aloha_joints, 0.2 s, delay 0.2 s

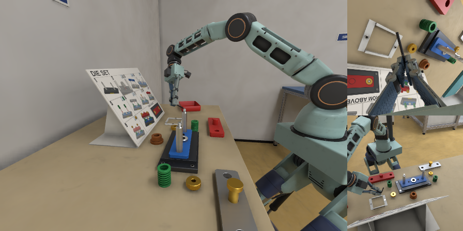R joints 33 48 -18 61 38 97 97, 513 -267 107, 7 56 -83, -53 72 44, 4. Torso joints 253. Base. Camera 565 467 272, -7 -95 -30, -100 7 -1
[0.581, 0.830, -0.312, 1.066, 0.671, 1.699, 1.697, 0.03, 0.253, 0.000, 0.000, 0.000]

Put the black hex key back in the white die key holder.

[0.375, 0.867, -0.505, 1.029, 0.512, 1.594, 2.215, 0.00, 0.253, 0.000, 0.000, 0.000]
